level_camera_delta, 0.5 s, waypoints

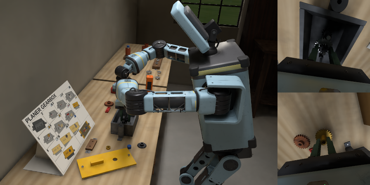R -82 773 1443, -1 100 0, 93 1 -36, 20. L -44 765 1219, 0 100 0, -99 0 17, 33. Base. Camera 815, 2 44 90, 100 -4 0

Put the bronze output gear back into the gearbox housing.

R500492500500500500480 L500493500500500500514 B500500500
